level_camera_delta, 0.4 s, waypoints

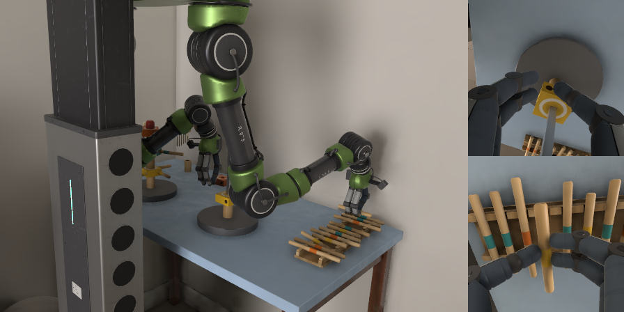R 404 512 1269, 0 100 0, -64 0 -76, 7, tips 0 -13 129, 12 12 130, -12 11 130. L -60 446 1342, 2 98 -19, 52 15 84, 17, tips 0 17 146, 12 -16 147, -12 -16 147. Base. Camera 582, 1 26 97, 100 -4 0

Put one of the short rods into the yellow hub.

R500506500500500500493t500503499i500498499m500499499 L500500500500500500501t500500500i500500500m500500500 B500500500
